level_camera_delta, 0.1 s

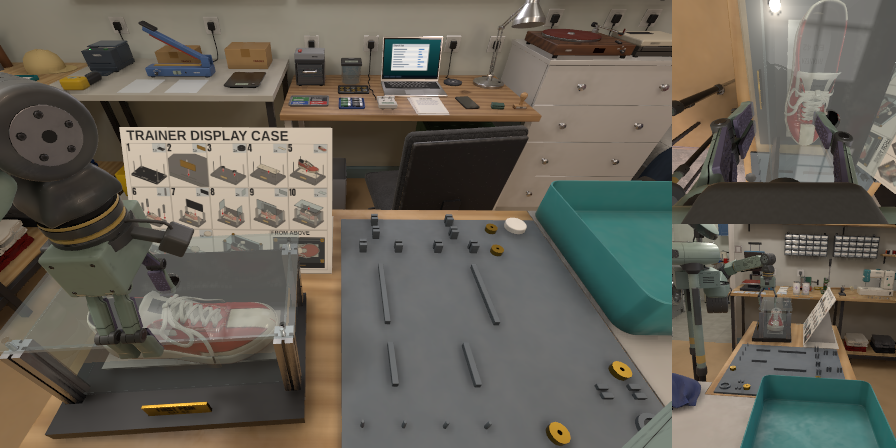R -228 345 221, 0 100 0, -6 0 100, 74. Base. Head -29 41. Camera 535, 0 66 75, 100 0 0

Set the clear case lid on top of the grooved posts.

R500502500501500500490 B500500500
